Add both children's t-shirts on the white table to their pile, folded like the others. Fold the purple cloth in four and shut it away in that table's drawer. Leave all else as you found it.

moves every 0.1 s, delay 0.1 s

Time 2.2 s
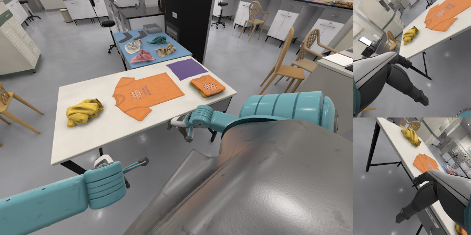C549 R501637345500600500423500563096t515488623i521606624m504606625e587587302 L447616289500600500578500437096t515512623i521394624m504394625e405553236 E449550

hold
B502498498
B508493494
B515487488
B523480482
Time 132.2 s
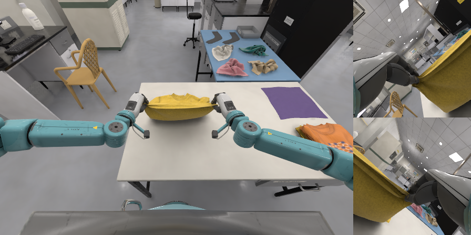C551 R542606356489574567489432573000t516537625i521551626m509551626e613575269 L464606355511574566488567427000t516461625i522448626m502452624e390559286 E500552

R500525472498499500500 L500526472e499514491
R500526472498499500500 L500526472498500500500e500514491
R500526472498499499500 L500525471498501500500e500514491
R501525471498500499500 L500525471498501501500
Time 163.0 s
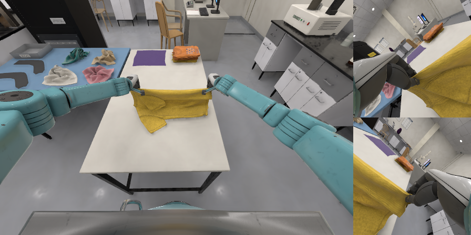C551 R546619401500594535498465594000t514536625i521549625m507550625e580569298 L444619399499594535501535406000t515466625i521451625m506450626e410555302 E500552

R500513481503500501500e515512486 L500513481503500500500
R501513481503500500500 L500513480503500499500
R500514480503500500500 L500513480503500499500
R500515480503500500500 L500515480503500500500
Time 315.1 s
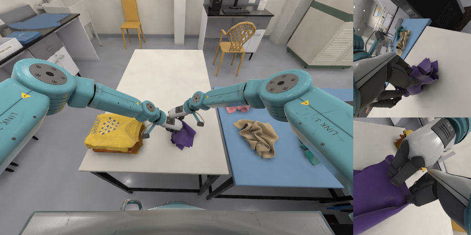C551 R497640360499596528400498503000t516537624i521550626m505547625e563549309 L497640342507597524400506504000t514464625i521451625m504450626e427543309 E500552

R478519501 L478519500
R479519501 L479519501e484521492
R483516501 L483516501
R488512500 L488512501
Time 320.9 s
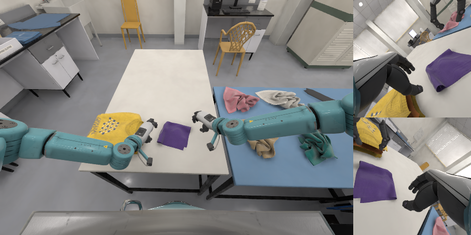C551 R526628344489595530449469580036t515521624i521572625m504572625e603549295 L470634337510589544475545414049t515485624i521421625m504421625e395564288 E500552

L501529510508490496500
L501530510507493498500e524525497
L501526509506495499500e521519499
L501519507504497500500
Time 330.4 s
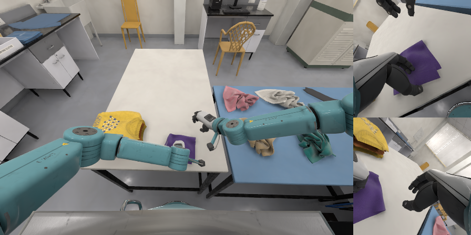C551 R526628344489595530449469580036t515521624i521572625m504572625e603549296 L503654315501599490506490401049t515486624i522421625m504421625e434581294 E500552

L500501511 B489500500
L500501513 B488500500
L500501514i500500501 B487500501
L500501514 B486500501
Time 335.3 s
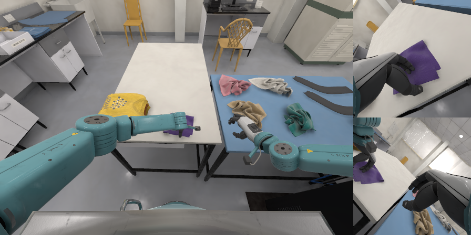C551 R564619333489587548479451585036t515521624i521572625m504572625e628549264 L504654352501599490506490401050t515486624i521420626m504421625e446574299 E500552

hold
R500500500
hold
Li501500500
hold
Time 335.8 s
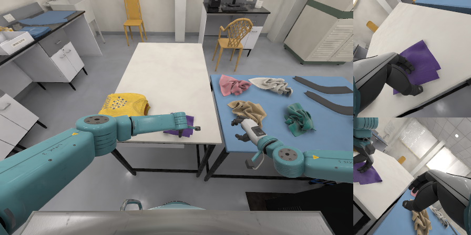C551 R565618331489586549482450585036t515521624i521572625m504572625e629549260 L504654352501599490506490401050t515486624i522420625m504421625e446574299 E500552

L500501500
L500502499
L501502496i500501501
L501501492500499500500
L502501489500498500500
L501502488i499501500
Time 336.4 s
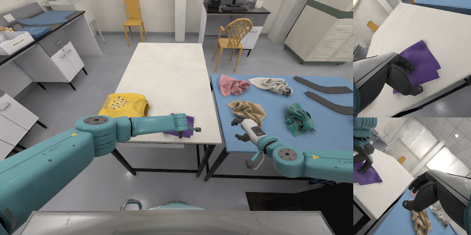C551 R565618331489586549482450585036t515521624i521572625m504572625e629549260 L504654350501600490507490401050t515486624i522420626m504421625e445575299 E500552

L502502487499498500500
L501501487499498500500i499501500
L502501486499498500500
L502502487499498500500
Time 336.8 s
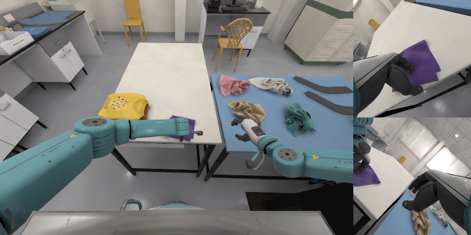C551 R565618331489586549482450585036t515521624i521572625m504572625e629549260 L505654344501599490510490401050t515486624i521420626m504421625e444576298 E500552

L502501487500498500500
L501501487500498501500
L502501487499498501500i501501500
L502501487499498500500
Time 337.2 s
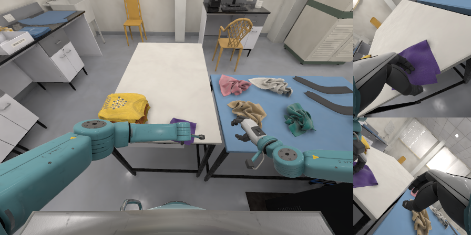C551 R565618331489586549482450585036t515521624i521572625m504572625e629549260 L506654340501600490513490401050t515486624i521421626m504421625e443577297 E500552

L502501487499498500500
L501501489500498500500
L501501491500498500500
L501501494i500501499
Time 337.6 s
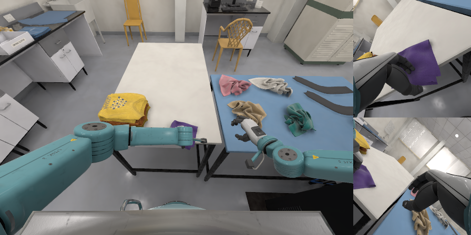C551 R565618331489586549482450585036t515521624i521572625m504572625e629549260 L506654335502600490516490402050t515486624i521421626m504421625e443579296 E500552

hold
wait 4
Li499500501
L500501499
L500501498i499500501
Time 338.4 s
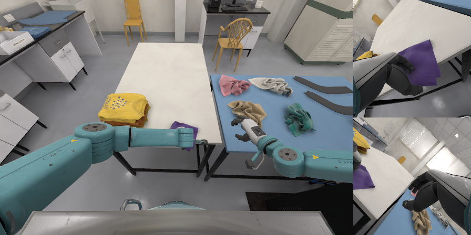C551 R565618331489586549482450585036t515521624i521572625m504572625e629549260 L507654334502599490516490402049t515486624i521421625m504421625e443579296 E500552

L500502496499499500500
L500502495
L500502494500499500500
L500502495500499500500i501500500
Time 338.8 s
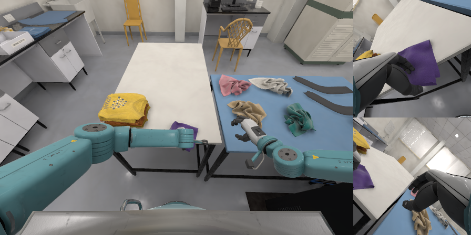C551 R565618331489586549482450585036t515521624i521572625m504572625e629549260 L507654333502599490517490402050t515486624i520420626m504421625e443579296 E500552

hold
hold
Li500501499
hold
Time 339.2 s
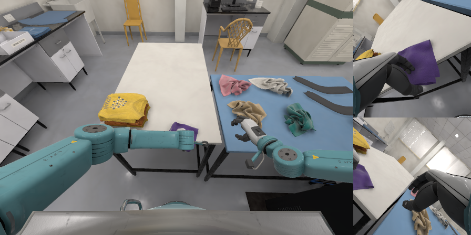C551 R565618331489586549482450585036t515521624i521572625m504572625e629549260 L507654332502600491518490402050t515486624i521420626m504421625e443580295 E500552

hold
Li500501500
L499500499500501500500
L497498496502503501500
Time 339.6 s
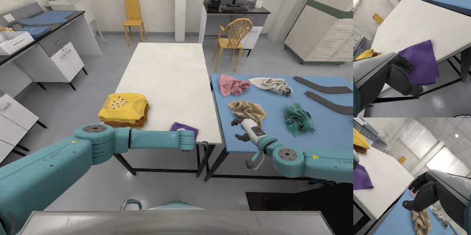C551 R565618331489586549482450585036t515521624i521572625m504572625e629549260 L507654332502600490518490402050t515486624i521420625m504421625e443580295 E500552

L494497494506505501500
L493495492509508501500
L492495491510510501500
L493497493511510501500i500499500
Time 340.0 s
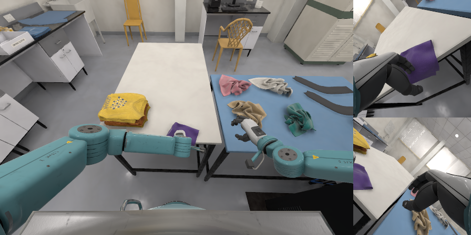C551 R565618331489586549482450585036t515521624i521572625m504572625e629549260 L504653329500600500509500400049t515486624i521421625m504421625e438580295 E500552

L493500496512509500500
L494502498513509499500
L494503498513508498500e489502497
L494504498513508498500
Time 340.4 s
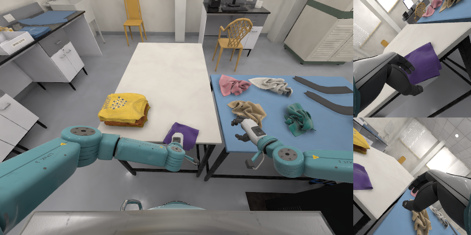C551 R565618331489586549482450585036t515521624i521572625m504572625e629549260 L502652328502598518496518402050t515486624i521421625m504421625e432581294 E500552

L496505499513508498500
L496506499513508499500
L496506499513508499500
L497506499513508498500
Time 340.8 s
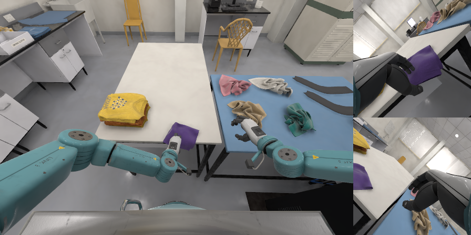C551 R565618331489586549482450585036t515521624i521572625m504572625e629549260 L500654328507593535485536408050t515486624i521420625m504421625e429583292 E500552

L498507501513507498500
L500508506512507498500e502505497
L503506512510506498500e504504498
L505503517507504498500e503504496
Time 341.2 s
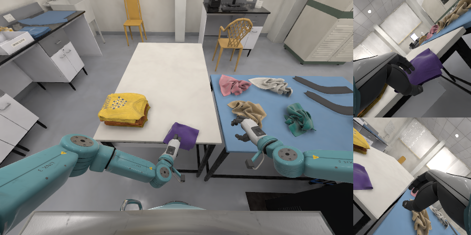C551 R565618331489587549482450585036t515521624i521572625m504572625e629549260 L500657330514585550477552418050t515486624i521420625m504421625e428586289 E500552

L505499517504503498500e501503496
L504493515
L503489510500500500500
L502487505
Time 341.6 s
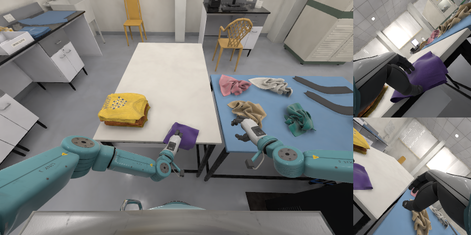C551 R565618331489586549482450585036t515521624i521572625m504572625e629549260 L502655337518582554475557422050t515486624i521420625m504421625e429587289 E500552

L500491500
L500495500
hold
L500500500
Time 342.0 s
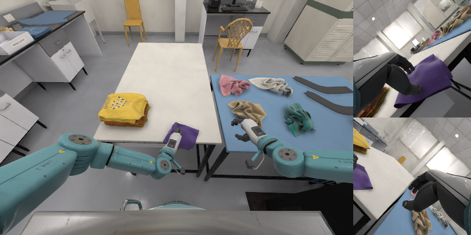C551 R565618331489586549482450585036t515521624i521572625m504572625e629549260 L502652338517582554475557421050t515486624i521420625m504421625e428585290 E500552

hold
hold
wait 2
L499497498501500500500t500504500i500496500m500496500
L498494495502500499500t500510500i500491500m500490500
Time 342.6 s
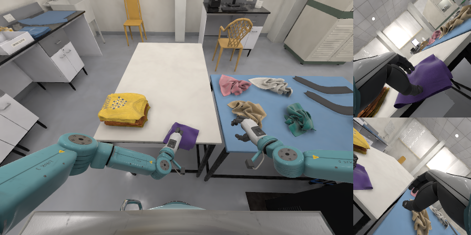C551 R565618331489586549482450585036t515521624i521572625m504572625e629549260 L502652337517582554475557421050t515486624i521420625m504421625e428585290 E500552

L497493490504500499500t500515500i500486500m500485500
L496494486505500498500t500517500i500486501m500484500
L496502487507500498500i500489500
L496512490508500498500
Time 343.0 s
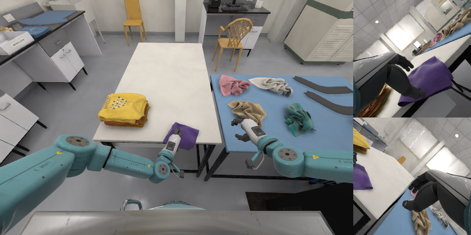C551 R565618331489586549482450585036t515521624i521572625m504572625e629549260 L501649334518579558476561424078t515500625i521407625m504406625e425586289 E500552

L498517495508500498500
L500518499506500498500
L501518503e510512488
L501517507
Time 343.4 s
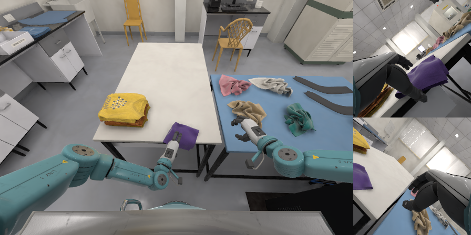C551 R565618331489586549482450585036t515521624i521572625m504572625e629549260 L500655332521572566478569431090t515506624i521401625m504401625e429591283 E500552

L502512512
L504507515
L505503517
L505500517
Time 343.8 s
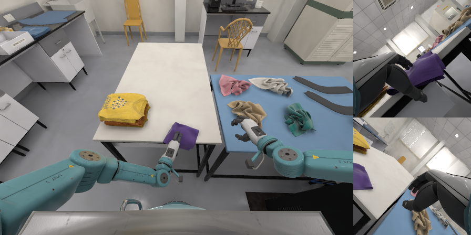C551 R565618331489586549482450585036t515521624i521572625m504572625e629549260 L501660336521572566478570432090t515506624i521401625m504401625e433594281 E500552

L504498515
L503498511
hold
L501499501
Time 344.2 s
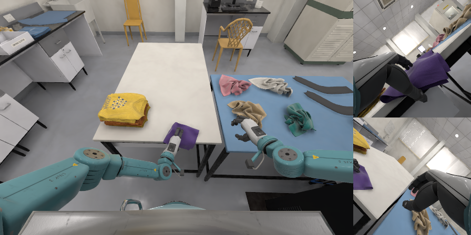C551 R565618331489586549482450585036t515521624i521572625m504572625e629549260 L503660343521572566478569431090t515506624i521401625m504401625e436593282 E500552

hold
hold
hold
L499500498t500495500i500506500m500506500
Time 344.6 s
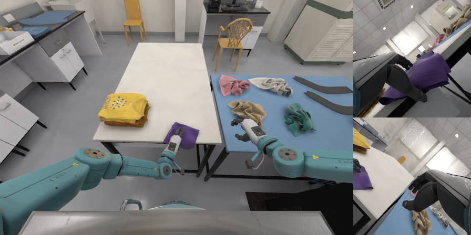C551 R565618331489586549482450585036t515521624i521572625m504572625e629549260 L503660343521572566478569431090t515506624i521401625m504401625e436593283 E500552

L499499497t500489500i500512500m500512500
L498499496t500489500i500512500m500512500
L499498496t500490500i500512500m500512500
L499499495t500490500i500505500m500505500
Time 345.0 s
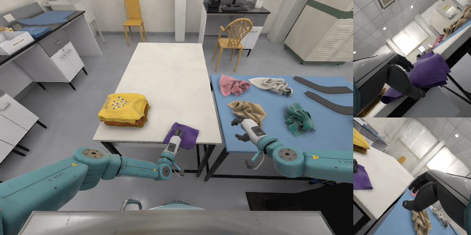C551 R565618331489586549482450585036t515521624i521572625m504572625e629549260 L503659341521572566478569431068t515496625i521413625m504413625e435593283 E500552

L498499496t500491500i500505500m500505500
L498499496t500497500i500504500m500502500
L499498496t501484498i500514499m500508499
L499498495t502471494i499523496m500513498
